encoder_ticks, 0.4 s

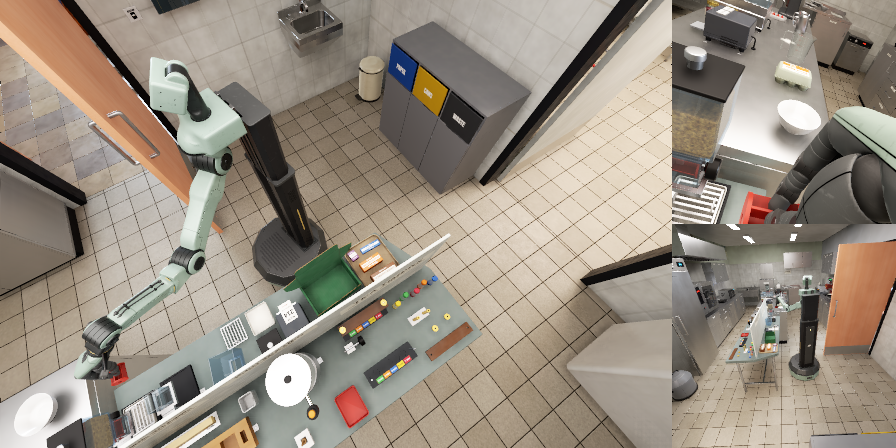R joints -28 57 71 -22 -90 50, 815 325 320, 15 23 -96, 91 -41 5, 0, tips 20 47 148, 23 63 150, 8 54 76, -13 52 67. Torso joints 627. Base. Camera 167 831 1353, -26 -33 -91, -73 68 -4
1732,2697,2851,1803,1021,2614,0,20,47,148,23,63,150,8,54,76,-13,52,67,627,0,0,2048

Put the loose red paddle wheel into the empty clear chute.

1733,2701,2853,1803,1016,2612,0,22,60,143,25,47,143,8,55,76,-13,52,67,589,0,0,2048
